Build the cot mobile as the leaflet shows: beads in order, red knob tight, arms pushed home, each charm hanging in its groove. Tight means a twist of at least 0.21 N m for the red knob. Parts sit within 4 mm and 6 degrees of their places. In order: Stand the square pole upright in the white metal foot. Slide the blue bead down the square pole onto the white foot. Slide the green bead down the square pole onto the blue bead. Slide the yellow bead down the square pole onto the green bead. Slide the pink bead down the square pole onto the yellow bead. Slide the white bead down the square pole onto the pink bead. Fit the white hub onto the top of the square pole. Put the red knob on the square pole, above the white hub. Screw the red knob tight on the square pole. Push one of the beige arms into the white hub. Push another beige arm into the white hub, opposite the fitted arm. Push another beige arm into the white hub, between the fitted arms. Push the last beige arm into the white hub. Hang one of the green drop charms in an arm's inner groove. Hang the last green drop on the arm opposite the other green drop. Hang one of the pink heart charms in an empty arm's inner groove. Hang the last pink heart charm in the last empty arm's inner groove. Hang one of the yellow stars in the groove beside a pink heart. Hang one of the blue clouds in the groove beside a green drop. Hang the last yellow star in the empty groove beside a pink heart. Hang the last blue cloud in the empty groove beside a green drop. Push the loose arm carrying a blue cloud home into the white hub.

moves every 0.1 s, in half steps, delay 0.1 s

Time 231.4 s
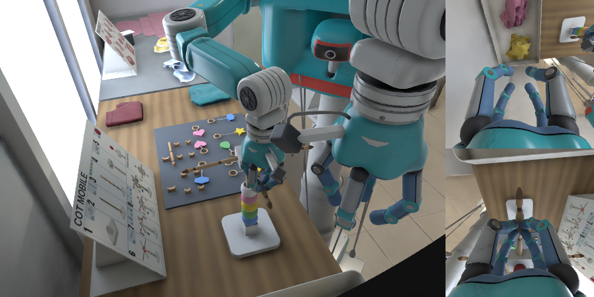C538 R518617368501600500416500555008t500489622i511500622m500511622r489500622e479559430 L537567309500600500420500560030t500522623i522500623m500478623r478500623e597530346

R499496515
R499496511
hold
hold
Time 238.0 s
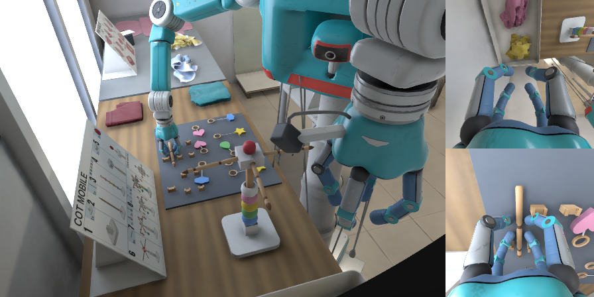C538 R443686485501600499587499450029t500478623i520500623m500521623r478500623e452575529 L537567309500600500420500560030t500522623i522500623m500478623r478500623e597531346

Rm500495500
Rt500506500i496500501m500495500r506500500
R499498503t500506500i496500500m500494500r506500500
Rt500505500i495500500m500494500r506500500
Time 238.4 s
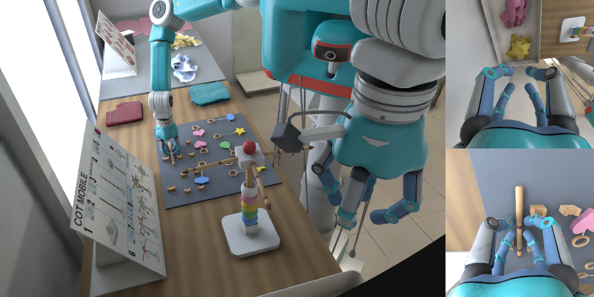C538 R443686485501600500587499450020t500484623i518500623m500517623r483500623e452575529 L537567309500600500420500560030t500522623i522500623m500478623r478500623e597531346

Rt500506500i495500500m500494500r506500500
Rt500501499i499500500m500498499r502500499
Rt500506496i491500495m500490494r510500494
R501500502t500512493i483500490m500481489r518500489
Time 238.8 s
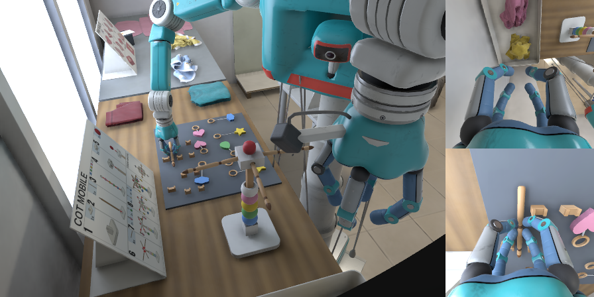C538 R443686485501600499587499450014t500487624i515500624m500514624r487500624e452575529 L537567309500600500420500560030t500522623i522500623m500478623r478500623e597531346

Rt500516490i478500486m500477485r522500485
Rt500514492i480500488r521500487
hold
Rm500480488
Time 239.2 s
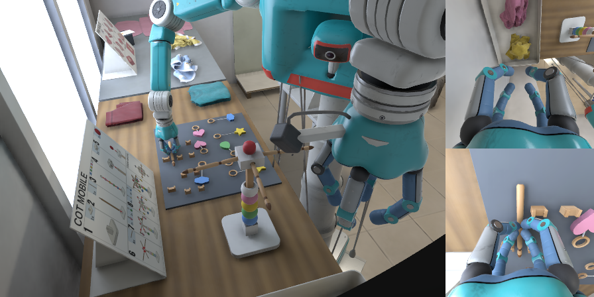C538 R443686485501600499587499450005t500492621i511500621m500511622r489500622e452575529 L537567309500600500420500560030t500522623i522500623m500478623r478500623e597531346

Ri483500489
hold
R500494500
R502480499498498501500
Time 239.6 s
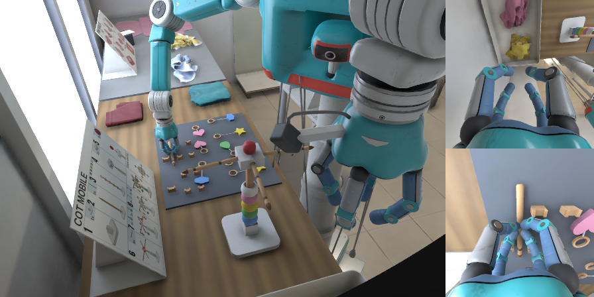C538 R443686485501600499587499450005t500492621i511500621m500511622r490500622e452575529 L537567309500600500420500560030t500522623i522500623m500478623r478500623e597531346

R504460499498496501500
R508436493500486500500
R513420483500474500500
R524414471500458500500
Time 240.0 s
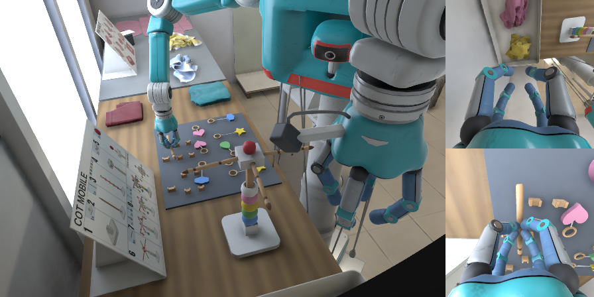C538 R444676484501600499591499457005t500492621i511500621m500511622r489500622e451569531 L537567309500600500420500560030t500522623i522500623m500478623r478500623e597531346

R531416460500444500500e490450491
R534420457500436500500
R536422456500436500500
R536422456500436500500
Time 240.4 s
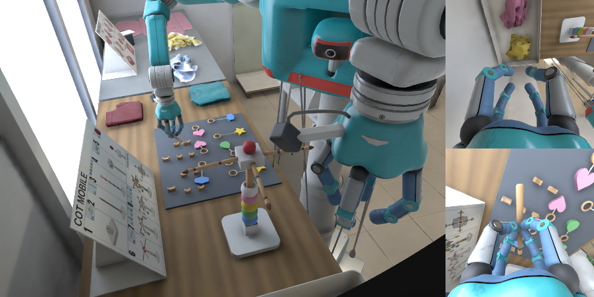C538 R450658475500600499600500500005t500492621i511500621m500511622r489500622e449557530 L537567309500600500420500560030t500522623i522500623m500478623r478500623e597530345

R535422454500434500500
R535422454500434500500
R532422453500436500500
R532422451499436498500
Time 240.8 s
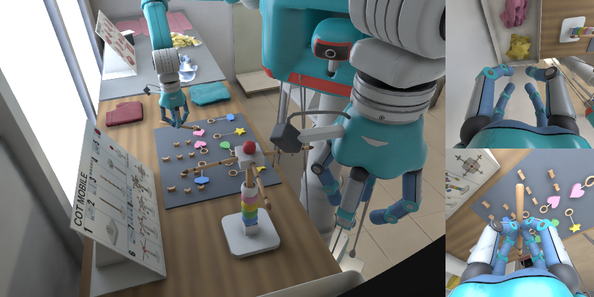C538 R458641465500600499588500548005t500492621i511500621m500511622r489500622e448551528 L537567309500600500420500560030t500522623i522500623m500478623r478500623e597530345

R531422449499434498500
R529424450500436500500
R529424448500436500500
R528422446500434500500e488488451
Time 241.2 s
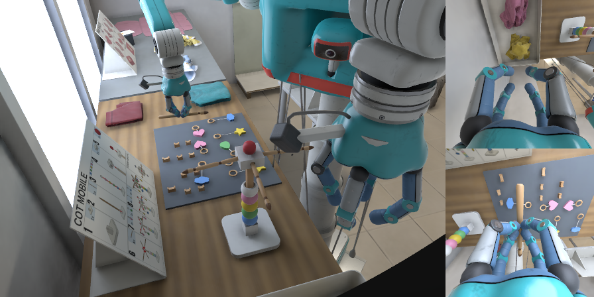C538 R464624453500600499555501584005t500492621i511500621m500511622r489500622e445548522 L537567309500600500420500560030t500522623i522500623m500478623r478500623e597530345

R531424447500434500500i484500490m499480488r520500487e489486443
R533428448500436500500m499480488
R536434450500436500500m499480488
R543448452500438500500m499480488
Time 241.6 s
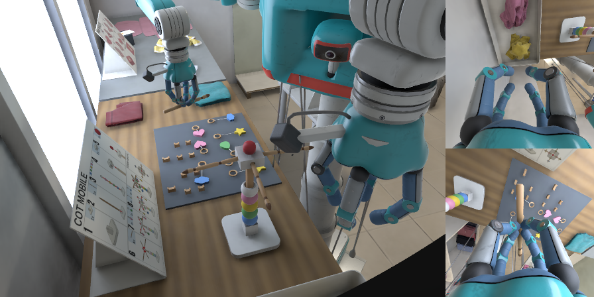C538 R471608442500600499508501600005t500492621i510500621m500511622r489500622e443545510 L537567309500600500420500560030t500522623i522500623m500478623r478500623e597530346

R553462450500438500500m498480488
R565478450500436500500m498480488
R574488451500436500500m498480488
R581494451500436500500m498480487
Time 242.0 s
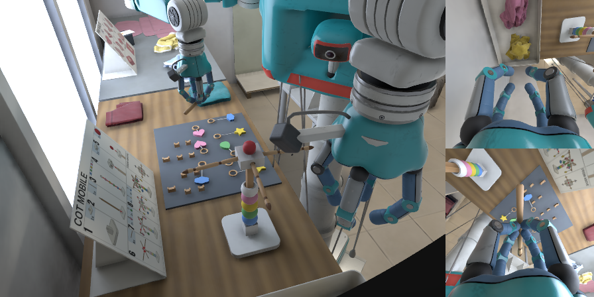C538 R483602430500600500460500591005t500492621i510500621m500511622r489500622e441547493 L537567309500600500420500560030t500522623i522500623m500478623r478500623e597530346

R581500451497438499500m498480487
R577512454497440499500m498480487
R571526461500446500500m498481488r520499487e530522416
R552544472500460500500m498481488r520499487
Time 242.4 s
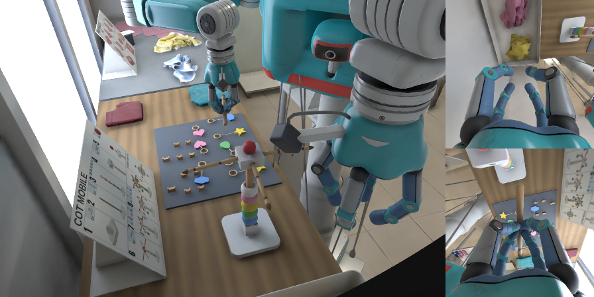C538 R500604420501600499422501563005t500492621i510500621m500511622r489500622e445552471 L537567309500600500420500560030t500522623i522500623m500478623r478500623e597530346

R530560483498476501500m498481488r520499487
R511554496t499511493m498481488r520499487
R504536501499498498500t499511493i485499491m498481488r520499487
R503518501t499511493i485499491m498481488r520499487
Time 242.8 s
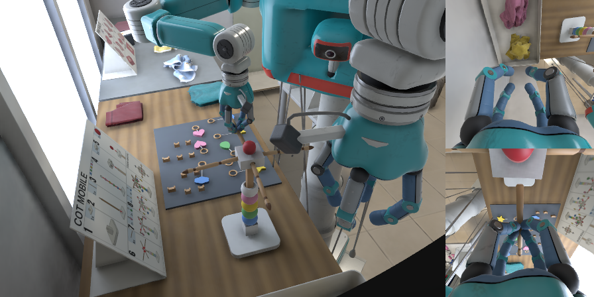C538 R506615416501600499414501550005t500492621i510500621m500511622r489500622e450559463 L536567309500600500420500560030t500522623i522500623m500478623r478500623e597530345

Rt499511493i485499491m498481488r520499487
R501498502t499511493i485499491m497481488r520499487
Rt499511493i485499491m497481488r520499487
Rt499511493i485499491m497481488r520499487
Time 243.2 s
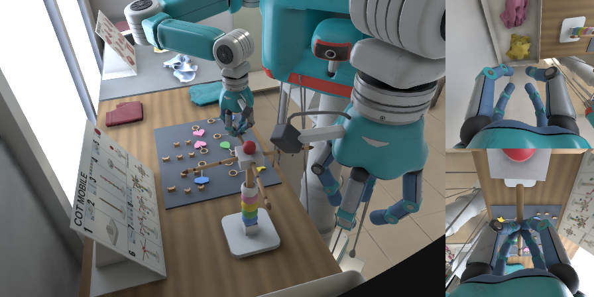C538 R506617416501600499414501550005t500492621i510500621m500511622r489500622e450561463 L537567309500600500420500560030t500522623i522500623m500478623r478500623e597530345

Rt499511493i485499491m497481488r520499487
R503496501501502502500t499511493i485499491m497481488r520499487
R507496502503506501500t499511493i485499491m497481488r520499487
R510494499503506501500t499511493i485499491m497481488r520499487
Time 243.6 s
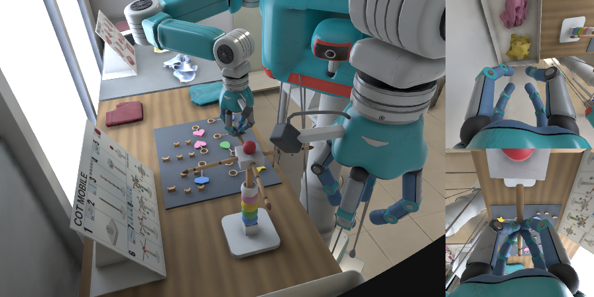C538 R506617416501600500414501551005t500492621i510500621m500511622r489500622e450561463 L537567309500600500420500560030t500522623i522500623m500478623r478500623e597530345

R509494495503506501500t499511493i485499491m497481488r520499487
R508496491t499511493i485499491m497481488r520499487
R505496490t499511493i485499491m497481488r520499487
R502498489t499511493i485499491m497481488r520499487
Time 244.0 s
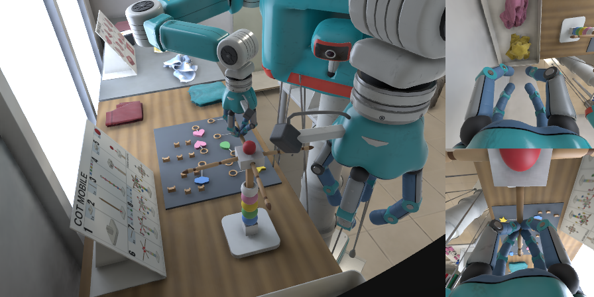C538 R508616415500600502416499554005t500492621i510500621m500511622r489500622e451561460 L537567309500600500420500560030t500522623i522500623m500478623r478500623e597530345

R504498488t499511493i485499491m497481488r520499487
R506498492t499511493i485499491m497481488r520499487
R503496497t499511493i485499491m497481488r521499487
Rt499511493i485499491m497481488r521499486
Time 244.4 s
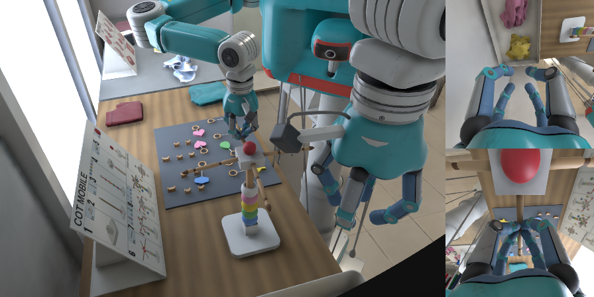C538 R509616412500600502416499554005t500492621i510500621m500511622r489500622e452561458 L537567309500600500420500560030t500522623i522500623m500478623r478500623e597530345

Rt499511493i485499491m497481488r521499486
Rt499511493i485499491m496481488r521499486
Rt499511493i485499491m496481488r521499486
Rt499511493i485499491m496481488r521499486
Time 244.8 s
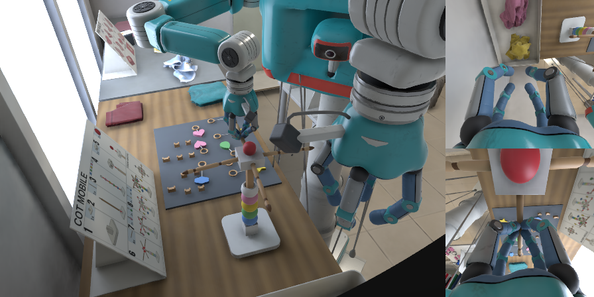C538 R508616412500600502416499554005t500492621i510500621m500511622r489500622e452561458 L537567309500600500420500560030t500522623i522500623m500478623r478500623e597530345

R502498495t499511493i485499491m496481488r521499486
R504498488t499511493i485499491m496481488r521499486
R506498485498500501500t499511493i486499491m496481488r521499486
R504498488t499511493i486499491m496481488r521499486
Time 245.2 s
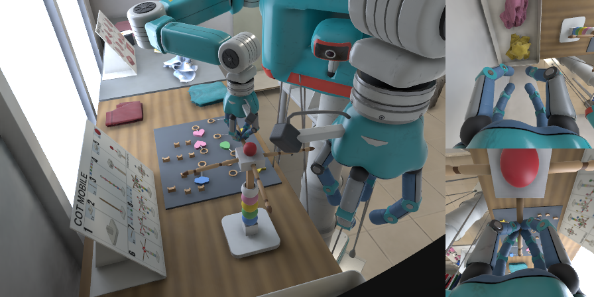C538 R509616410500600502416499554005t500492621i510500621m500511622r489500622e453561457 L537567309500600500420500560030t500522623i522500623m500478623r478500623e597530345

Rt499511493i486499492m496481488r521499486
R502496499t499511493i486499492m496481488r521499486
Rt499511493i486499492m496481488r521499486
Rt499511493i486499492m496481488r521499486
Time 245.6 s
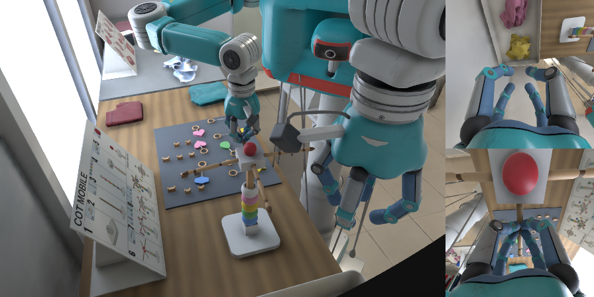C538 R509616409500600501416500554005t500492621i510500621m500511622r489500622e454561456 L537567309500600500420500560030t500522623i522500623m500478623r478500623e597530345

Rt499509495i489499494m498485492r516499490
Rt500503498i496500498m499495497r506500497 L503496503
Rt500499500i501500500m500501500r499500500
Rt500498500i502500500m500502500r498500500
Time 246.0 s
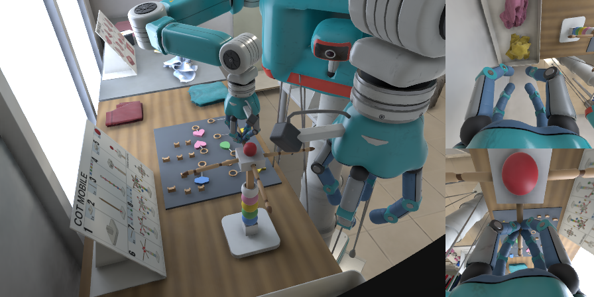C538 R509616409500600501416499554006t500492621i511500621m500512622r489500622e454561455 L537567309500600500420500560030t500522623i522500623m500478623r478500623e598530345

R500494500t500497500i504500500m500503500r497500500 L503498501
R500482500t500496500i505500500m500504500r496500500
R503466501t500489501i510500501m500509500r491500500
R503446501i508500502r492500501
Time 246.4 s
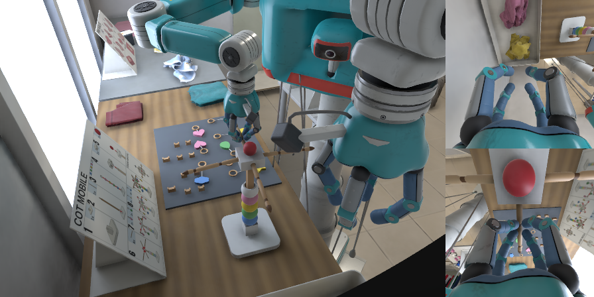C538 R509614409500600501416500554014t500488621i515500621m500515622r486500622e454560455 L537567309500600500420500560030t500522623i522500623m500478623r478500623e598530345

R501430502t500492502m500505501
R501424504i502500501 L501496504
R501428504
R501444502
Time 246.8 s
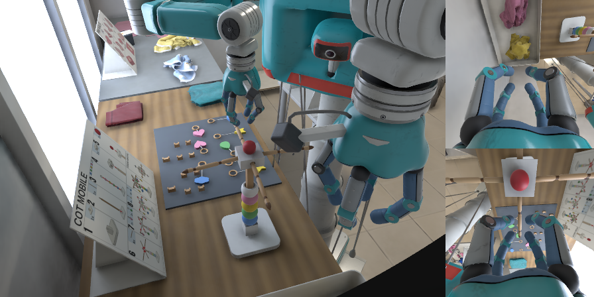C538 R509600409500600501416500554030t500479623i521500623m500521623r479500623e453552455 L537567309500600500420500560030t500522623i522500623m500478623r478500623e598530345

R501462502
R503480501
hold
hold
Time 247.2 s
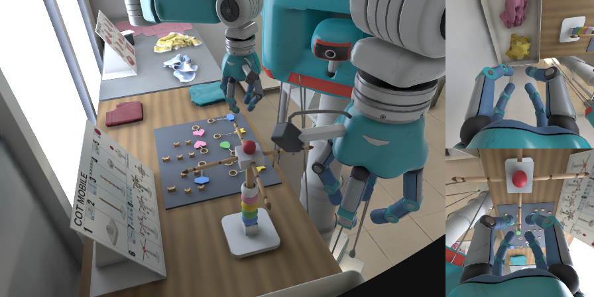C538 R509593409500600501416500554030t500478623i521500623m500521623r479500623e453547454 L537567309500600500420500560030t500522623i522500623m500478623r478500623e598530345

R501498502
B500500499
B498500492
B496500479
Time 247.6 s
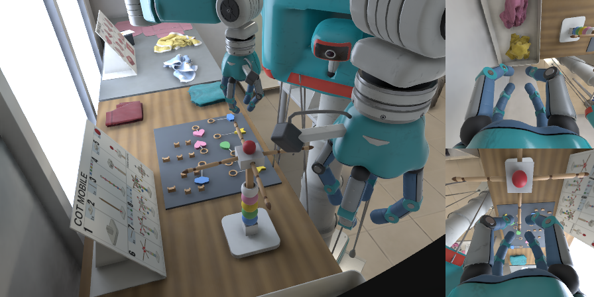C538 R509593409500600501416499554030t500478623i521500623m500521623r479500623e453547454 L537567309500600500420500560030t500522623i522500623m500478623r478500623e598530345

B493500464
R502496506 L500496506 B490499452
R502496506 B488497441
L499496503 B486496432
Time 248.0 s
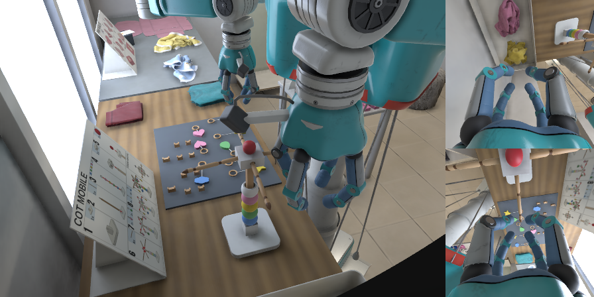C538 R507593419500600501423499563030t500478623i521500623m500521623r479500623e456547468 L524567317500600500427500568030t500522623i522500623m500478623r478500623e590530346

R500498500 B485494423
R499498503 B485492417
L499498503 B486490417
B486488421
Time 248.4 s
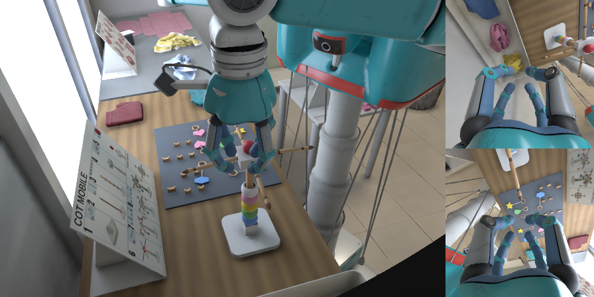C538 R506593437500600501435499576030t500478623i521500623m500521623r479500623e464547493 L503567334500600500441500580030t500522623i522500623m500478623r478500623e574530349

B487486430
B489483442
R502498499 B492481458
L501498497 B494479476
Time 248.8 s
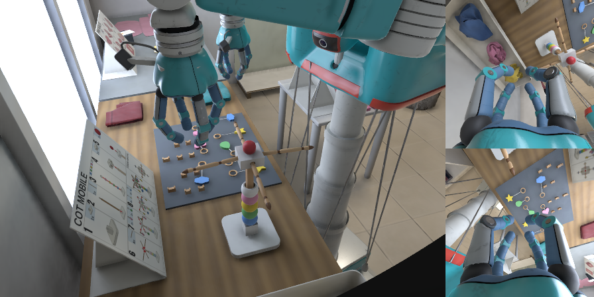C538 R506593451500600501448500585030t500478623i521500623m500521623r479500623e474547514 L487567349500600500454500589030t500522623i522500623m500478623r478500623e558530354

hold
R503498497 L505498496
R506496500
hold
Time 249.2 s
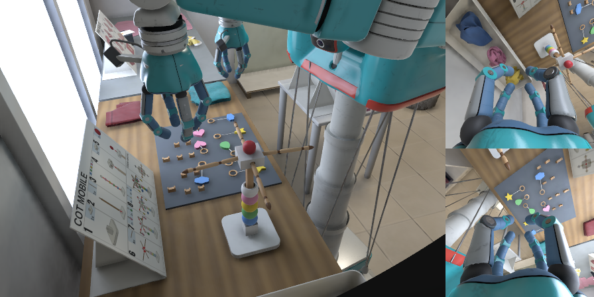C538 R505593452501600501451499587030t500478623i521500623m500521623r479500623e477547519 L483567351500600500457500590030t500522623i522500623m500478623r478500623e554530355

hold
L500498500
hold
hold
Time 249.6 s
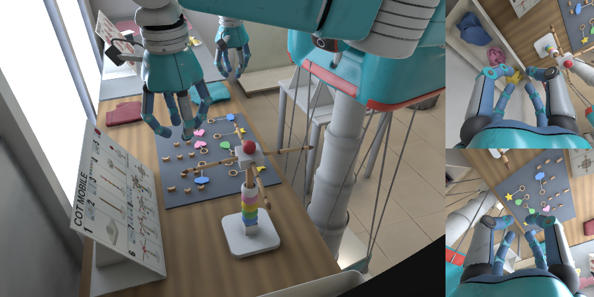C538 R505593452501600501451499587030t500478623i521500623m500521623r479500623e477547519 L483567351500600500457500590030t500522623i522500623m500478623r478500623e554530355

hold
R516504505500504500500t500497500i503500500m500503500r497500500 B500500500
R530514507500510500500t500489500i511500500m500511500r488500500
R527540505500518500500i511500500m500511500r489500500
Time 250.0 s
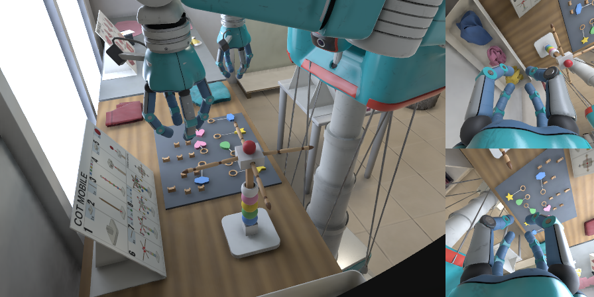C538 R507594452500600501452500588032t500477623i523500623m500522623r478500623e476548518 L484567350500600500456500590030t500522623i522500623m500478623r478500623e554530354

R527564516498524501500 L502496506
R519584523498526501500
R504600518500526500500
R496606512500526500500
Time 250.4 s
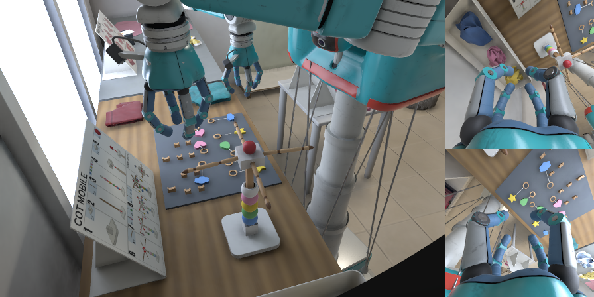C538 R511610456501600500469500595051t500468623i532500623m500532623r468500623e477556519 L484567352500600500456500590030t500522623i522500623m500478623r478500623e554530355

R496608512500526500500 L499500496
R499606515498526501500
R501604515499526503500 L509494501
R498604513499524503500
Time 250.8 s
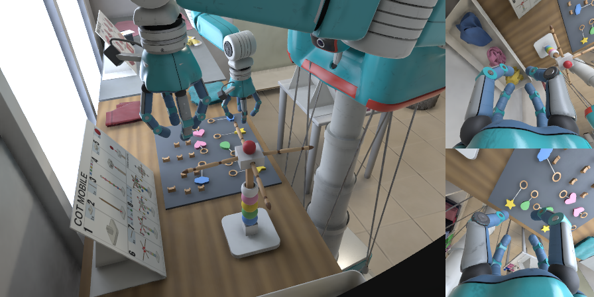C538 R510634459501600500489500599052t500467623i533500623m500533623r467500623e480571524 L483567352500600500457500590030t500522623i522500623m500478623r478500623e554530355

R496604514498524501500
R496606520498526501500
R502600529500526500500 L503498501
R510582535500524500500 L505496502
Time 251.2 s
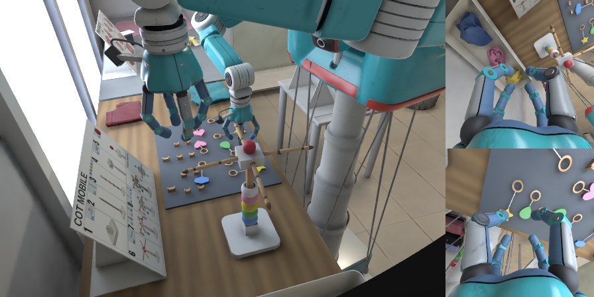C538 R509658462501600500509500600052t500467623i533500623m500533623r467500623e485585529 L483567352500600500457500590030t500522623i522500623m500478623r478500623e554530355

R512564536498520501500
R509544533499514503500
R508526525501510502500
R506510513
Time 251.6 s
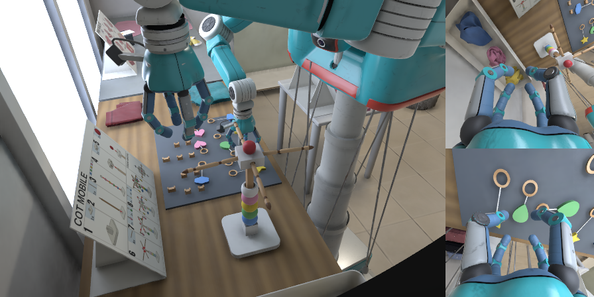C538 R511671469500600499523501597052t500467623i533500623m500533623r467500623e491593535 L483567352500600500457500590030t500522623i522500623m500478623r478500623e554530355

hold
hold
hold
R500514500
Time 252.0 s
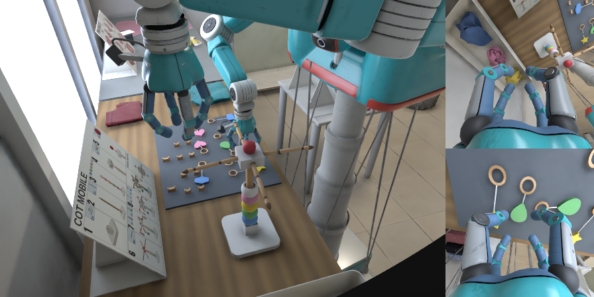C538 R512672470500600500524500597052t500467623i533500623m500533623r467500623e491594536 L483567352500600500457500590030t500522623i522500623m500478623r478500623e554530355

R502532499
R503546501497500499500
R500548500
R500540500
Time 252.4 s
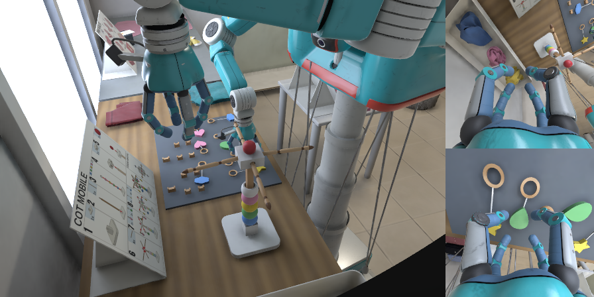C538 R512680470501600499524501597052t500467623i533500623m500533623r467500623e494597536 L483567352500600500457500590030t500522623i522500623m500478623r478500623e554530355

R500528500
R501514502
R503504501
hold
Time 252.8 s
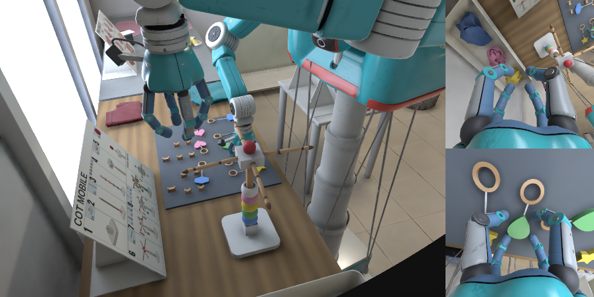C538 R511686470501600498524501597052t500467623i533500623m500533623r467500623e496600535 L483567352500600500457500590030t500522623i522500623m500478623r478500623e554530355

hold
Rt500509500i491500500m500492500r508500500
Rt500512500i488500500m500488500r512500500
Rt500512500i488500500m500488500r512500500
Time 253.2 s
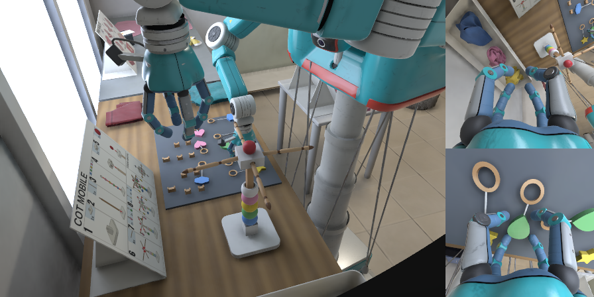C538 R511686470501600499524501597046t500471623i530500623m500530623r470500623e496600534 L483567352500600500457500590030t500522623i522500623m500478623r478500623e554530355

Rt500503499i496500499m500496499r504500499
Rt500504498i493500497m500494497r507500497
Rt500507495i488500494m500489494r512500494
Rt500508496i487500494m500488495r513500494
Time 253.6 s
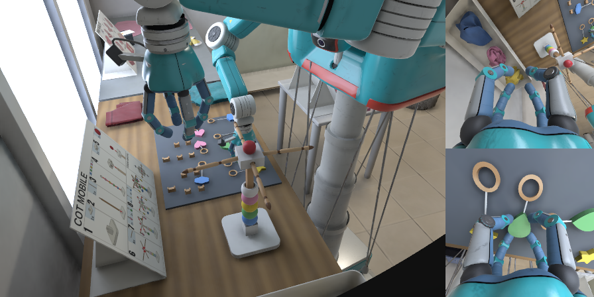C538 R511686470501600498524501597034t500477623i525500623m500525623r475500623e496600534 L483567351500600500457500590030t500522623i522500623m500478623r478500623e554530355

Ri488500495m500489496r512500495
Rm500490496
hold
hold
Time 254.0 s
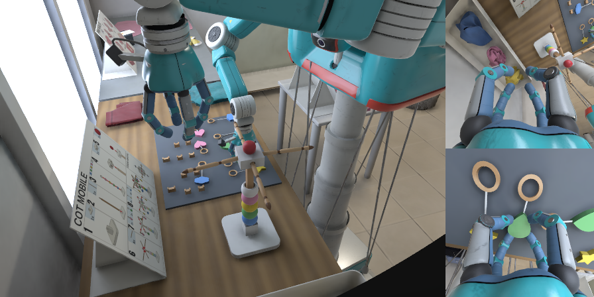C538 R511686470501600498524501597033t500477622i524500622m500524622r476500623e496600534 L484567351500600500457500590030t500522623i522500623m500478623r478500623e554530355

R502478499 L506504517501502502500t500498499i499500499m500502499r501500499
R500458500500498500500e482476504 L512512536504504505500t500493497i491500497m500509497r509500497
R496434501497492499500 L519520555504508507500t500498499i498500499m500502499r502500499
R492420501492482496500 L524528570505510509500t500493498i491500497m500509497r509500497
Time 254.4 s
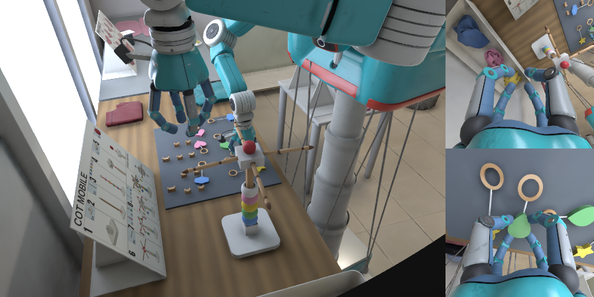C538 R511680470501600498522502597033t500477622i524500622m500524622r476500623e494598535 L485569357497600502459497591022t500518622i518500621m500482622r482500621e556531352

R487424500484464491500 L528536588508512512500t500501502i502500502m500498502r498500502
R482436502479450488500 L532540599511514513500t500498499i497500499m500504499r503500499
R482448502473444488500 L533542603511516513500t500503501i504500502m500496502r496500502
R484458501471444489500 L532540601509516514500t500502501
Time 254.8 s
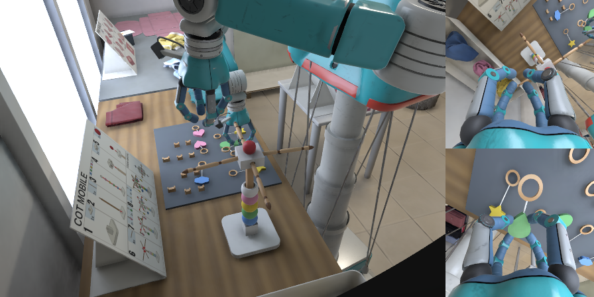C538 R508665470509599486493514599033t500477622i524500622m500524622r476500623e488586541 L491578376489599508469489594018t500516622i516500621m500485622r484500621e562537344

R485462501468444494500 L533542603509516514500i503500502r497500502
R487466500465444497500 L532542601511514513500
R488470502463446498500 L532542601510514511500
R488472502462446500500 L532542601508516512500
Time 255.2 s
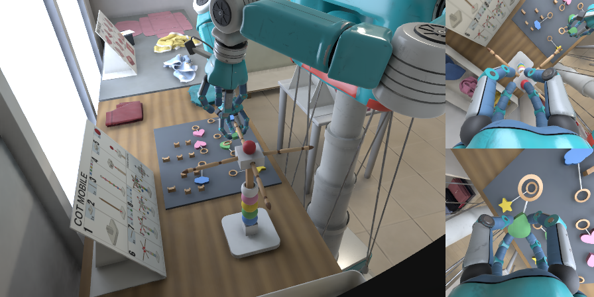C538 R505657469523592469455538581033t500477622i524500622m500524622r476500623e486576550 L498588399480597517481479596024t500519623i519500623m500482623r481500623e563544342

R490474501461448503500 L532542599509516514500
R490476501460450505500 L532542601511514513500
R492476501456452509500 L532542599511514513500
R492476503455452511500 L532542601509516514500
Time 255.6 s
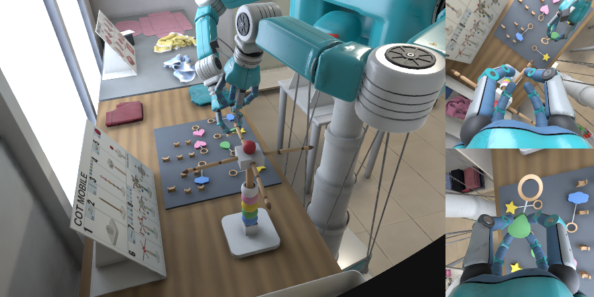C538 R503652469535581454429555544033t500477622i524500622m500524622r476500623e487573557 L504598421473593526495471596024t500519623i519500623m500482623r481500623e559552346

R492478503453454512500 L531540602509516514500
R492480501451456512500 L529540598509514514500
R496478499452458514500 L528536588508512512500
R499472496452462514500 L525530574508510510500
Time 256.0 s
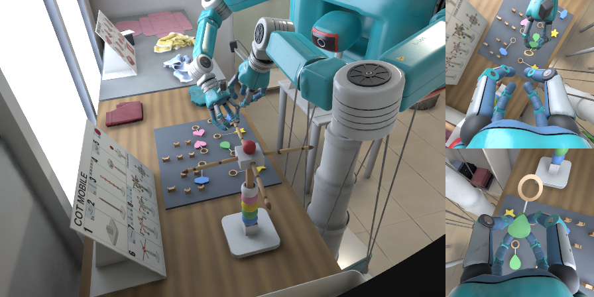C538 R501647469546566441417555497033t500477622i524500622m500524622r476500623e493578563 L511607443467588536509465593024t500519623i519500623m500482623r481500623e553562355

R503460490458466512500 L519522555504508507500
R509452484465472510500 L512514534504506505500
R513456483479484507500i489499496r512499496 L508506516
R512466485492494503500i489499496r512499496 L504500505
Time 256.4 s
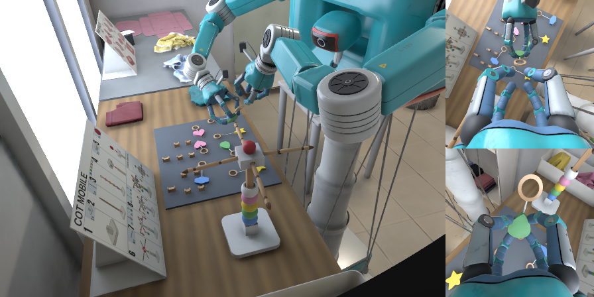C538 R502638466555553435417542464033t500477622i524500622m500524622r476500623e496583565 L514612454465585541515462591024t500519623i519500623m500482623r481500623e551568362

R508480493498498501500i489499496r512499496
Ri489499496r512499495
Ri489499496r512499495
Ri489499496r512499495
